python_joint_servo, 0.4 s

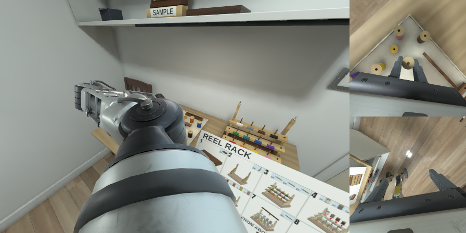R joints 103 71 -96 114 -84 94 -137, 386 -314 264, 0 0 -100, 0 -100 0, 110. L joints 98 134 -121 98 63 -85 140, -15 624 81, -41 9 -91, 20 98 0, 28. Torso joints 474. Base. Head 80 37. Camera 55 86 562, 14 79 -60, 98 -17 0
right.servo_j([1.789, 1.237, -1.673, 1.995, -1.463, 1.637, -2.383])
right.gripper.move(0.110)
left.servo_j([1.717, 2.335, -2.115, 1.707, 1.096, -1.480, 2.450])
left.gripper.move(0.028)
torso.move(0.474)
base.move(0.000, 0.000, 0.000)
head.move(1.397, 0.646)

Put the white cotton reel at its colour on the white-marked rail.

right.servo_j([1.791, 1.237, -1.671, 1.994, -1.461, 1.640, -2.384])
left.servo_j([1.689, 2.185, -2.071, 1.865, 1.070, -1.527, 2.420])
left.gripper.move(0.000)
torso.move(0.473)
head.move(1.395, 0.646)
